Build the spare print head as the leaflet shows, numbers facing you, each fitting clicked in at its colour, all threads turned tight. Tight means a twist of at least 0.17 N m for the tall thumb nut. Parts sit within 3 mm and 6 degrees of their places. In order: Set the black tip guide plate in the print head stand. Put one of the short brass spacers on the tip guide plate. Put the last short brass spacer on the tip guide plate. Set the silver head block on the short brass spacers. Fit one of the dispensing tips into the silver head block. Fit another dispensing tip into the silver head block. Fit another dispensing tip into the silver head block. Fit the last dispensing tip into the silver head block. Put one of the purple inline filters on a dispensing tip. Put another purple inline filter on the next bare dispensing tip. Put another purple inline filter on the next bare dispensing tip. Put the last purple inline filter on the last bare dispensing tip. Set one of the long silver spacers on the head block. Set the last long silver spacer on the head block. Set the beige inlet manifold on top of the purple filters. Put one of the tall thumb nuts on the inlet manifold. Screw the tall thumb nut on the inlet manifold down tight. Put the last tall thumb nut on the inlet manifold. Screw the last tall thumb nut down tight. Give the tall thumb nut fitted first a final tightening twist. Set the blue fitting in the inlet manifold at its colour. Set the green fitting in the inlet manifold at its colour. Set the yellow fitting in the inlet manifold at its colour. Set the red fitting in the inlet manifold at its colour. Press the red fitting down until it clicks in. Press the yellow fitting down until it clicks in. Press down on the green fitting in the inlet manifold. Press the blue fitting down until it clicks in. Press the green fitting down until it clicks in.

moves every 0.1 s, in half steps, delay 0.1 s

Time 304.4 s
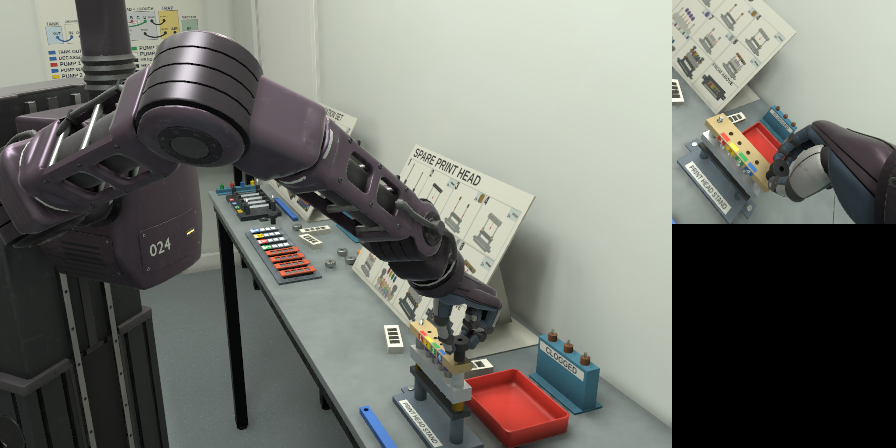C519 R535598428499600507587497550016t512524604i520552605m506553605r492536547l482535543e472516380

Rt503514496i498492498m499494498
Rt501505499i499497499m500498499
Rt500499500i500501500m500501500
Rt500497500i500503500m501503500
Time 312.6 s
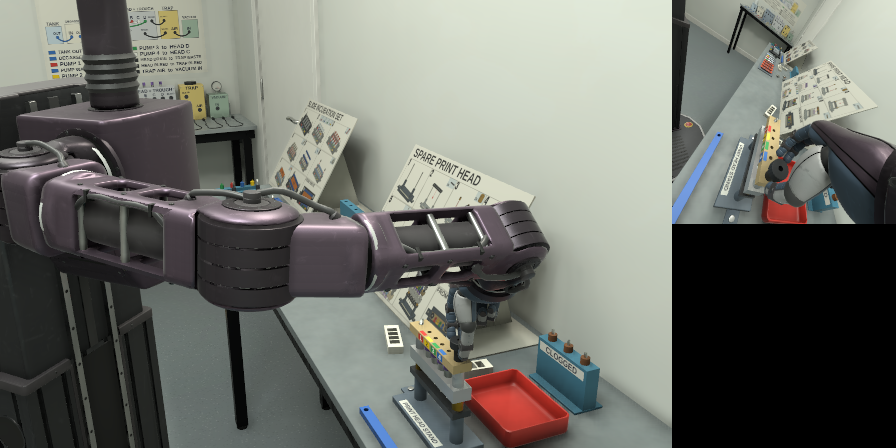C519 R535598428493600503501497600032t512517604i520562605m506562605r492534555l482532549e479548380

R499498501500500500500
hold
Rt500505500i500495500m499495500
hold
Rt500505500
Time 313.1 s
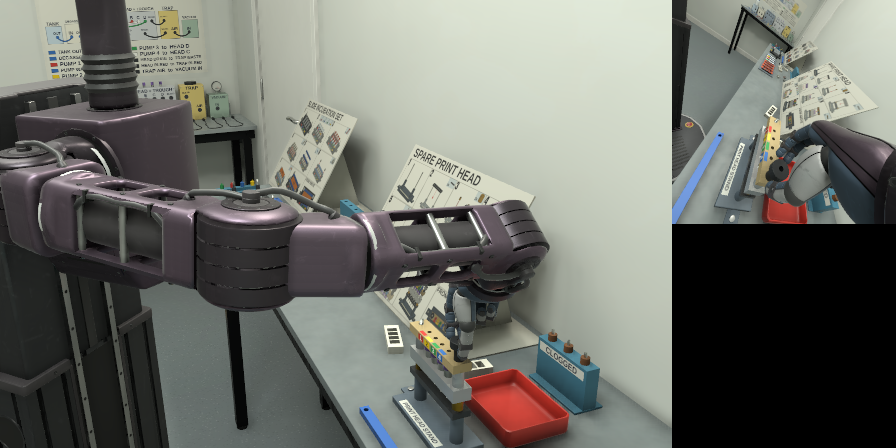C519 R535598428493600503501497600028t513519605i520559605m505559605r492534555l482532549e479548380

R500500503t500504500i500495500m500495500
Rt500502500
R500500503t500499500i500495500m500496500
Ri500495500m500495500
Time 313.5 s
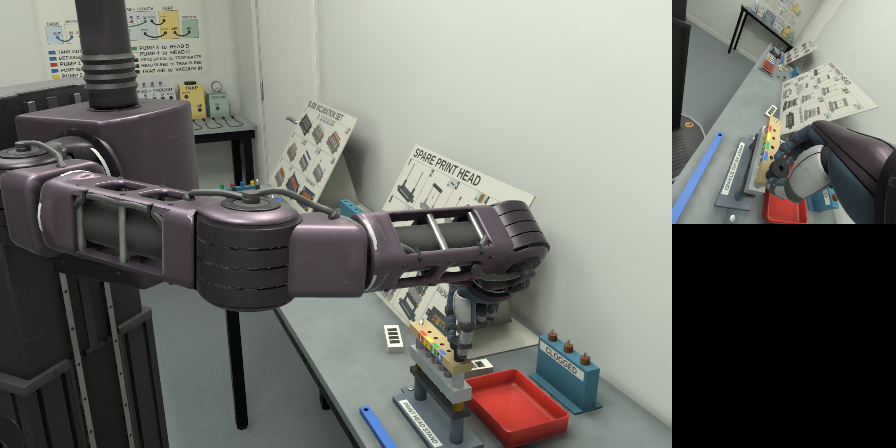C519 R535598428493600503501497600020t513522605i520554605m505554605r492534555l482532549e479548380

Rt500504499i500499499m500499499
Rt501518495i499494498m500494497r500500499l500501499
Rt503530488i498488495m500489494r500500497l501501498
Rt504534484i497484494m499485493
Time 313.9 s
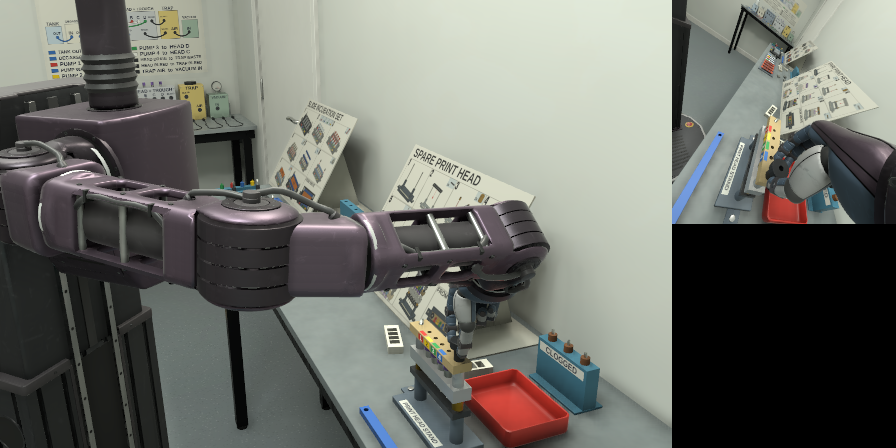C519 R535598428493600503501497600017t513524604i520553605m505553605r492534555l482533549e479548380

Rm499484492l501500498
Ri497483493r500500498l500500498
Rt503531485r500500498
Rt502526489i497486495m500486494r500500498l500500498
Rt501522491i497489496m500488495r500500498
R498498504499514499500r500500498l500501498
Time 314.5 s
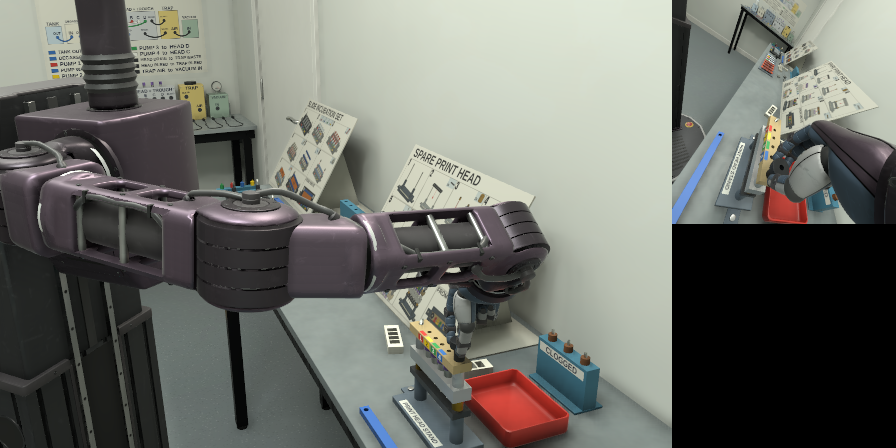C519 R535598427493600503501497600015t514525604i521552605m505553605r492534551l482533546e479548380

R500500503499550499500r500500498e472482458
R499500501497584500500
R499500501500602500500t501527489i497487495m499487494r500501499l500501499e456438449
R500498503500598500500t502529487i497486494m498485493
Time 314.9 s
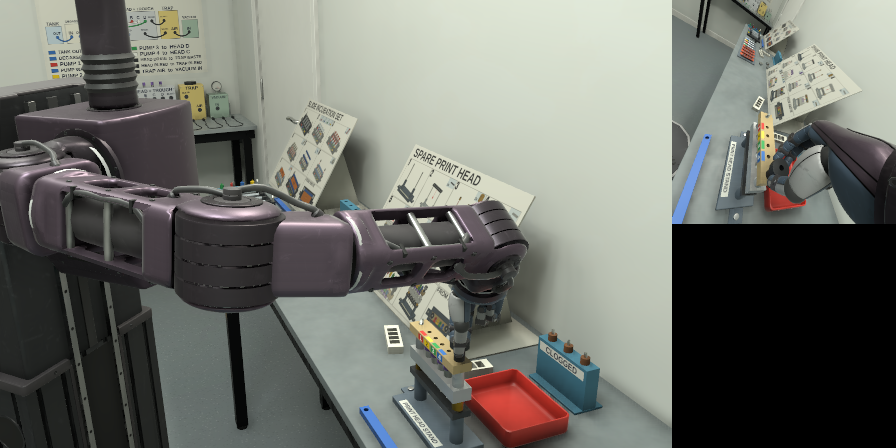C519 R535598428494600503529498596015t513525604i520552605m506553605r492534549l482534544e475545374

R500498503501582499500t503532485i497484494m498484492
R501500504501568499500r499501499e497400527
R501500504501560499500e510376567
R501498501501542501500e512394573
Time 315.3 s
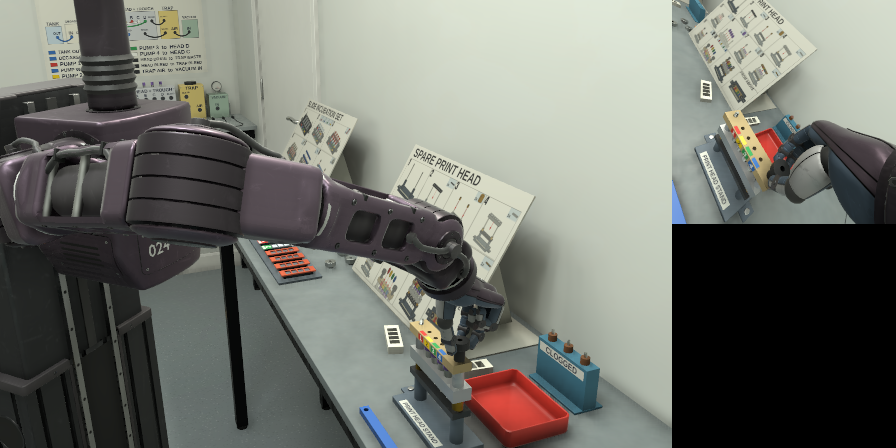C519 R535598428498600506576498565014t512525604i520551605m503552605r492535548l482535543e471528372

R501498501501522501500e508442547
Rt503528488i498488495m502487494r500501499
Rt503526490i498489496m502488495
Rt503524491i498490496m501489495
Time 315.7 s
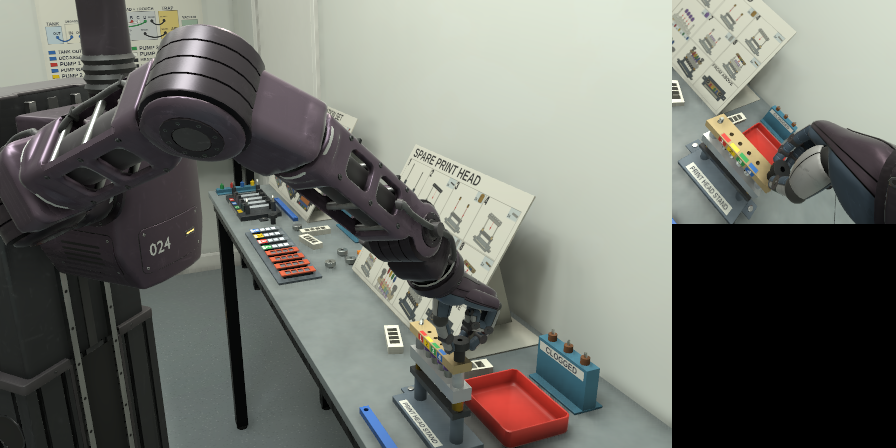C519 R535598428499600508587497549014t512524604i520551605m504552605r491535547l482535543e472515382

Rt501516495i499493498m499493497
Rt500504499i500498499m499498499
Rt500499500i500501500m499501500e498508491
Rt500497500i500503500m500503500
Rt500495500i500507500m500507500r500499501l500500501
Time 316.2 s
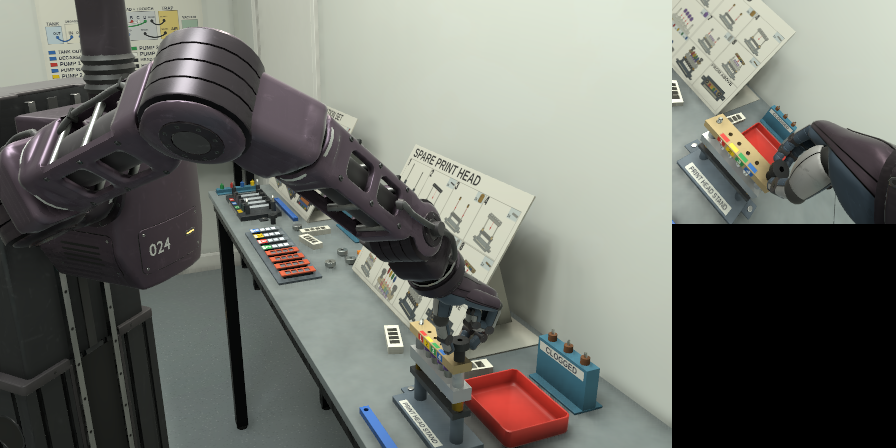C519 R535598428499600508587497549019t512522604i520553605m505554605r491536547l482535543e472515381

Rt500494500i500510500m500508500r500500503l500499503
Rt500496500i500507500r500499503
Ri500503500m501502500r500498506l501498504
Rr500499503l500500503
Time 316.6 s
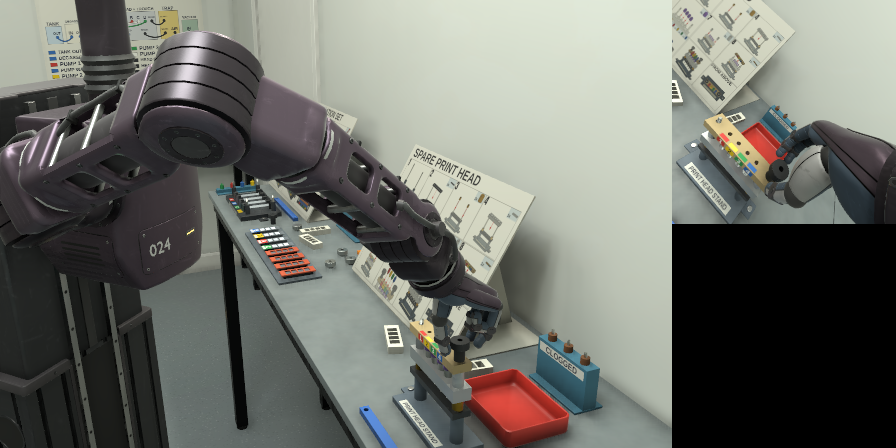C519 R535598428499600507587497549032t512517604i520562605m505562605r491535550l482534546e472516381

Rr500500503
Rt500501500r500500502l500500501e498508491
Rl500500501
R499500501500494500500r500500502
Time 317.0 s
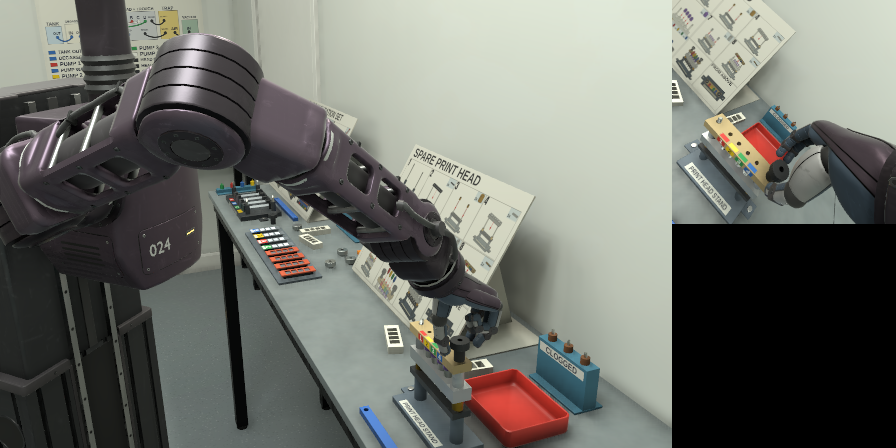C519 R535598428499600508587497549032t512517604i520562605m506561605r491534554l482534548e472516380

R499500501499476499500l501500501
R500500503500458500500r500500501
R499500501500448500500
R500500500500436500500l500499501
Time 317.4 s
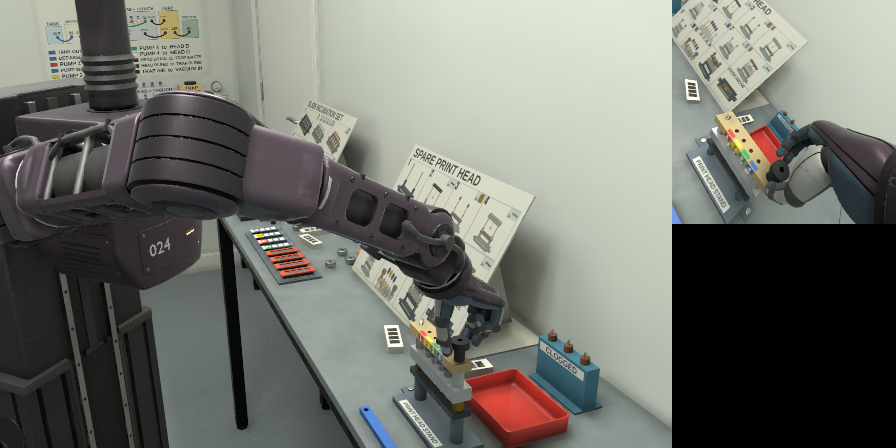C519 R535598428497600507577498564032t512517604i520562605m506561605r492534555l482533549e471526373

R500498503499418499500
R498498504500404500500e534576528
R500500506500396500500
R498500504501412499500
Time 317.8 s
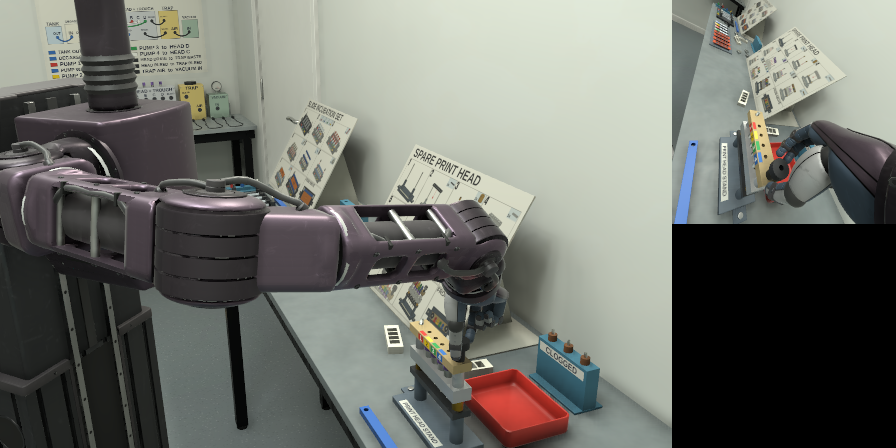C519 R535598427494600504532498595031t512517604i520562605m506561605r492534556l482532550e473543372

R498500504501446499500
hold
hold
hold
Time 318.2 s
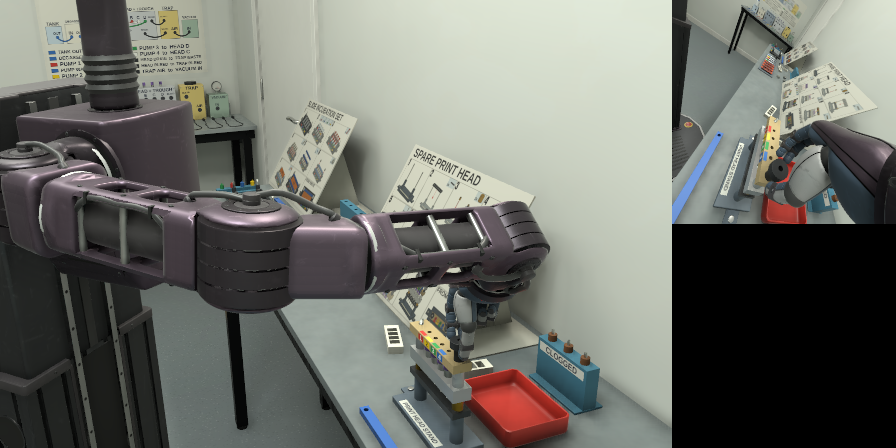C519 R535598428493600504500496600031t512517604i520562605m506561605r492534556l482532550e479549380

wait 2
Rt500505500i500495500m500495500
hold
Ri500495500m500495500
Rt500504500i500495500m500495500
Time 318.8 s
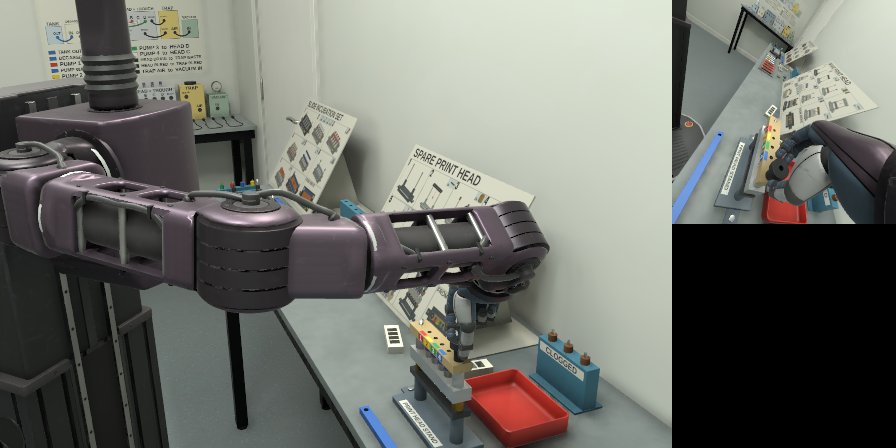C519 R535598428493600503501497600025t512521604i520558605m506558605r492534556l482532550e479548380

Rt500504500i500495500m500495500
Rt500499500i500495500m500495500
Rt501504499i499498499m500498499
Rt502518494i498492497m499493496r500500498l500501498
Rt504530488i498487495m499487494l501500498
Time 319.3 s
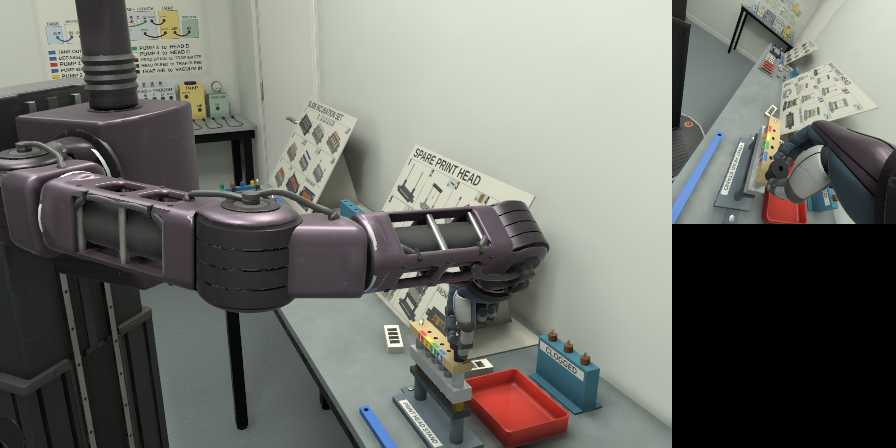C519 R535598428493600503501497600019t512522605i520553606m506553606r492534556l482532550e479548380

Rt504534484i498484494m499485493r500500497l501500498
Ri498483494m499485493l501500498
Rt505532485i497483493m499485492r500500498
Rr500500498l500500498
Rr500500498l500500498
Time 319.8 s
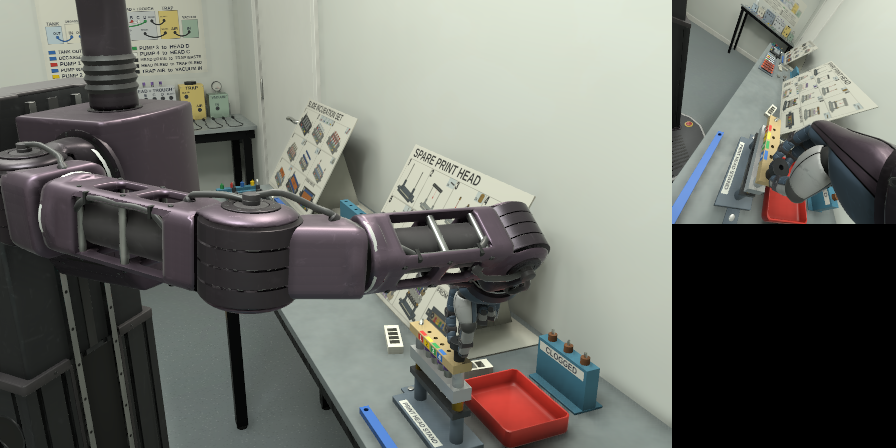C519 R535598428493600503501497600014t512525604i520552605m505551604r492534551l482533546e479548380

hold
Rm499485493r500500498l500501498
R497498503499518501500
R497498503497554500500e471478456
R499498501499586499500m501486493r500501498l500501499
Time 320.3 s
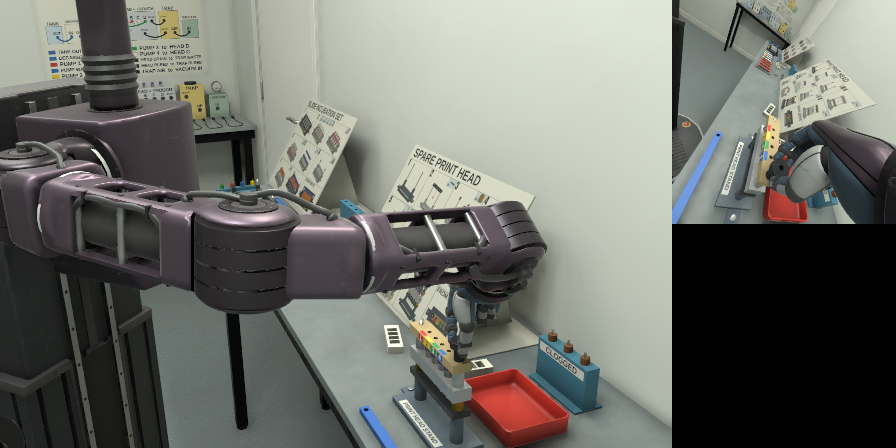C519 R535598428493600503508498600014t511525604i520552605m503551604r492534549l482534544e479548379

R499500501499602499500e458436451
R499500501501598499500
R497498503501580499500e484408501
R497498506501566499500e500394533
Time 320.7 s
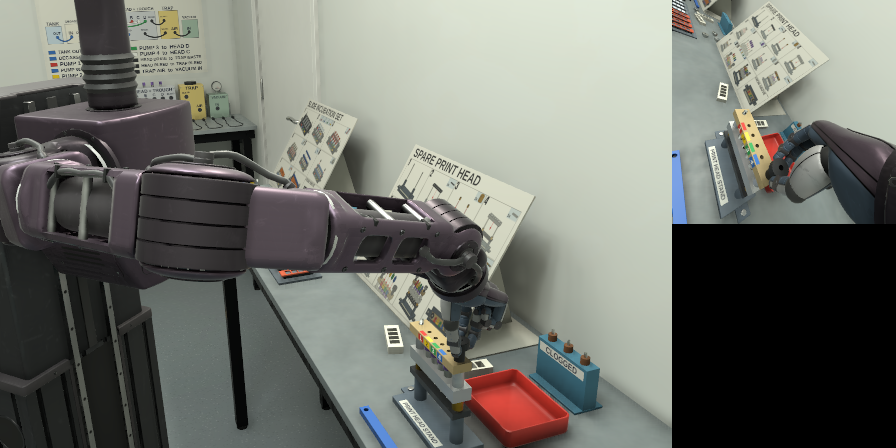C519 R535598427497600506566498575014t511525604i521552605m506551605r492535548l482535543e471537370

R498500507500558500500e512372573
R498498504500540500500t507533484r500501499
Re506446546
hold
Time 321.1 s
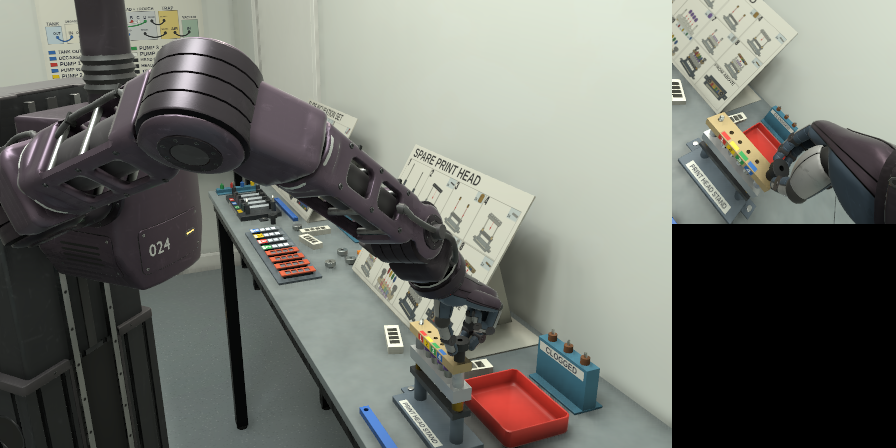C519 R535598428499600507586497550014t509525604i520551605m506552605r492535547l482535543e472517380

R500498503500500500500t510533484r499501500
R498498504
Rt506521493i498490497m499490496
Rt500504499i500498499m500498499r501500500
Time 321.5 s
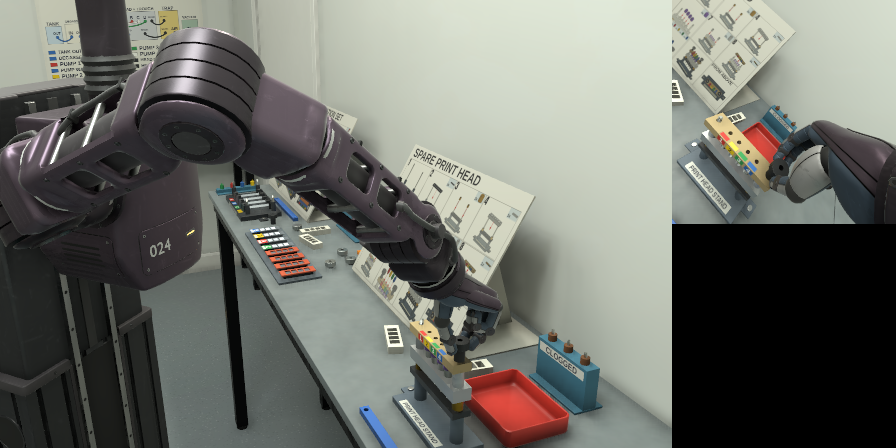C519 R535598427499600508587497550014t511525604i521552605m506552605r491536547l482535543e472515381

Rt499498500i500501500m500502500e500506494
Rt499497500i500503500m500504500
Rt500493500i500508500m500508500r500499501l500500501
Rt502493500i499509500m500509500l500499503
